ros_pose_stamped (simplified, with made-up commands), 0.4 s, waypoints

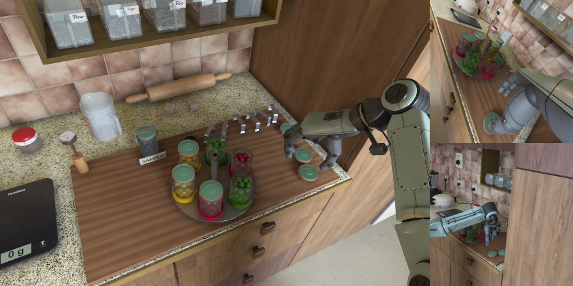R 459 -135 103, 1 1 -100, 88 48 1, 71, tips 19 11 149, 30 101 150, 8 101 150, -13 48 80. Base. Camera 185 336 654, 58 -38 -73, -51 -86 4
pose: {position: {x: 0.4590, y: -0.1346, z: 0.1026}, orientation: {x: -0.512, y: -0.859, z: -0.006, w: 0.000}}
gripper: {position: 0.0706}
thumb: {thumb_x: 0.0192, thumb_y: 0.0113, thumb_z: 0.1485}
index: {index_x: 0.0304, index_y: 0.1010, index_z: 0.1500}
middle: {middle_x: 0.0085, middle_y: 0.1009, middle_z: 0.1495}
ring: {ring_x: -0.0133, ring_y: 0.0482, ring_z: 0.0799}
base: {forward: 0.0000, left: 0.0000, turn_left: 0.000}

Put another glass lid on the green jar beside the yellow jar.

pose: {position: {x: 0.4555, y: -0.1649, z: 0.0595}, orientation: {x: -0.562, y: -0.827, z: 0.001, w: 0.002}}
gripper: {position: 0.0705}
thumb: {thumb_x: 0.0192, thumb_y: 0.0114, thumb_z: 0.1486}
middle: {middle_x: 0.0084, middle_y: 0.1009, middle_z: 0.1495}
ring: {ring_x: -0.0133, ring_y: 0.0487, ring_z: 0.0784}
base: {forward: 0.0006, left: 0.0000, turn_left: 0.001}
